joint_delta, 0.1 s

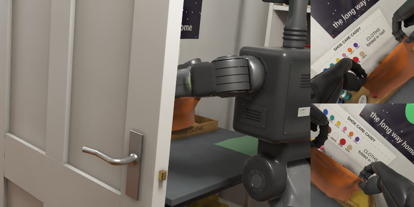R joints 45 38 -34 111 32 -65 28, 572 -168 183, 39 12 -91, 87 27 41, 0, tips 17 44 122, 24 60 124, 5 54 125, -10 43 56, -22 42 51. L joints 75 24 -79 111 16 -89 79, 538 26 181, 41 0 -91, -91 0 -41, 0, tips 15 -44 123, 23 -55 125, 5 -53 124, -10 -43 56, -22 -42 51. Torso joints 300. Base. Camera -899 1156 537, 78 -59 -20, -59 -80 8

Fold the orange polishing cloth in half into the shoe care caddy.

R502498499493501503498500t501516492i499494497m500490495r500500500l500500500 L499500500494501504498500t503484493i498510496m500508496r499500500l501500500
